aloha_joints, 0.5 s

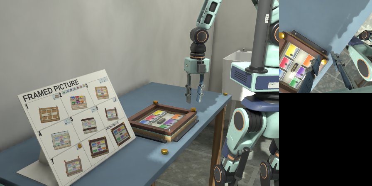R joints -84 28 4 133 -5 19 81, 48 349 94, 0 1 -100, 20 -98 -1, 40. Torso joints 417. Base. Camera -1239 781 516, 95 -13 -29, -13 -99 2
[-1.463, 0.492, 0.063, 2.315, -0.096, 0.330, 1.407, 0.29, 0.417, 0.000, 0.000, 0.000]

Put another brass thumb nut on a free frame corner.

[-0.849, 0.474, 0.274, 2.389, -0.379, 0.310, 0.539, 0.29, 0.417, 0.000, 0.000, 0.000]
